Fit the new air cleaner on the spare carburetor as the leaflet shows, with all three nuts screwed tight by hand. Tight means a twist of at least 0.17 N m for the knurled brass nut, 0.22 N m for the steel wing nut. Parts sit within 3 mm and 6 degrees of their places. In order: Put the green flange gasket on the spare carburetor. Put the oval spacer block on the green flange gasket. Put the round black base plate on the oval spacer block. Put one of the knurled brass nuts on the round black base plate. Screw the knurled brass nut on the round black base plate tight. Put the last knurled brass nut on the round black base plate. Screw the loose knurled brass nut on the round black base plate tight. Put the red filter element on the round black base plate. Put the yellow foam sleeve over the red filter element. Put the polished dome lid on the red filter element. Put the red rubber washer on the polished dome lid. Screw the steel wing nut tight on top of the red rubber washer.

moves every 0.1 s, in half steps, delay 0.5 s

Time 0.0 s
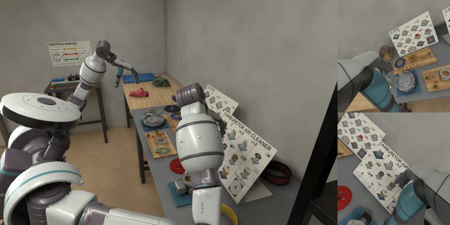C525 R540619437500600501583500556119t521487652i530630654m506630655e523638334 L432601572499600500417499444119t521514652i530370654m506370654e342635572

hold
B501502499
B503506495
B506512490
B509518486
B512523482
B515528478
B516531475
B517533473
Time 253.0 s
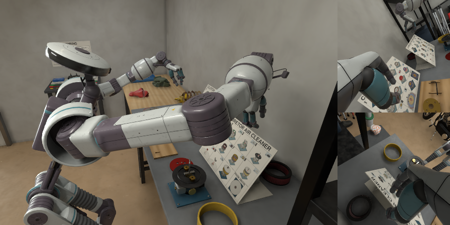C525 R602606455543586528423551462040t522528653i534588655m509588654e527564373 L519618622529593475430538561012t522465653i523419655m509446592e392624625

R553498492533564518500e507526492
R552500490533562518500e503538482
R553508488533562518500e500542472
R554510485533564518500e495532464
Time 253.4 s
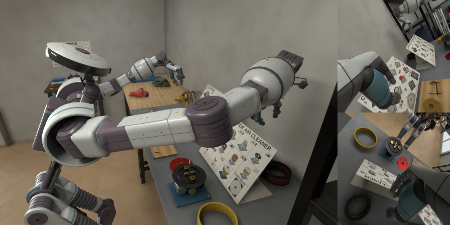C525 R613604455542586528409540514040t522527653i534588655m509588654e529568377 L519618622529593475430538561012t522465653i523419655m509446592e392624625

R552514482533564518500e493532456
R548518479532560516500
R546524476526550513500
R544526472519536510500
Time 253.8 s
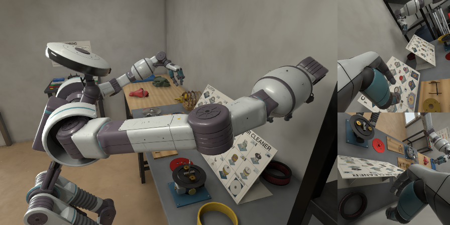C525 R625604453542586528424517563040t522527653i533588655m509588654e530575375 L519618622529593475430538561012t522465653i523419655m509446592e392624625

R538528473508520509500
R531524477500506512500
R521520485497500511500
R515514489496500509500
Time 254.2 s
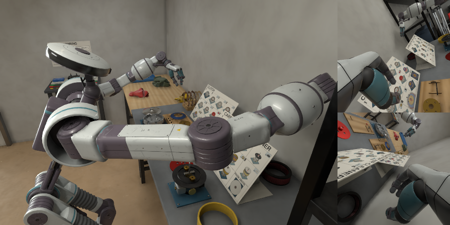C525 R636607448542587527458492590040t522527653i533588655m509588654e529581367 L519617622529592475430538561012t522465653i523419655m509446592e392624625

R508506493496500505500
hold
hold
hold
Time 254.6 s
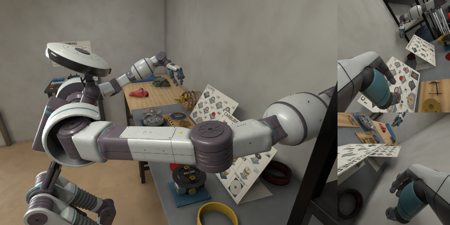C525 R642613443536589527467485593040t522527653i533588655m509588654e531584373 L519618622529593475430538561012t522465653i523419655m509446592e392624625

R501534502
R502568503
R504590502
R503590501
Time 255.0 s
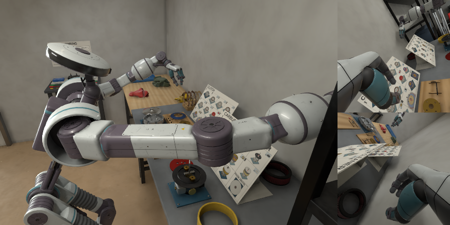C525 R643614442534590526468486594040t522527653i533588655m509588654e532584377 L519617622529593475430538561012t522465653i523419655m509446592e392624625

R501592502
R500590504
R500590504
R502592503
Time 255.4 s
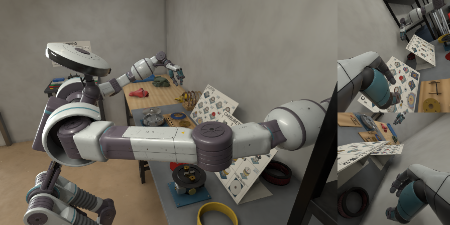C525 R644625443534591525468486594040t522527653i533588655m509588654e533590375 L519618622529593475430538561012t522465653i523419655m509446592e392624625

R502592503
R502590503
R502582503e504534514
R500572504e504528514
